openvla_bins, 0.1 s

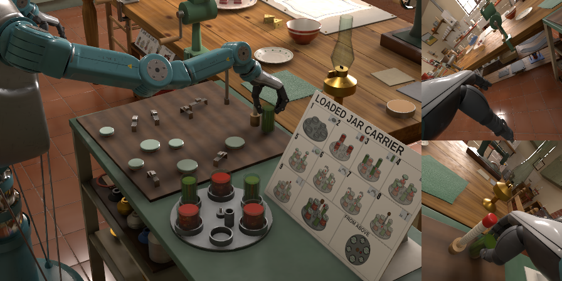R 169 -93 1980, 1 85 52, 97 -13 18, 34, tips 16 23 124, 20 74 125, 4 71 125. L -538 -319 2268, 1 85 52, -55 44 -71, 96, tips 15 12 123, 21 -106 124, 4 -106 125. Base. Camera 1036, -1 -85 -52

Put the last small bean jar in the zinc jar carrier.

126 122 119 128 129 128 52 127 127 128 128 129 129 128 128 128 128 128 128 128 128 128 255 128 128 128 128 128 128 128 128 128 128 128 128
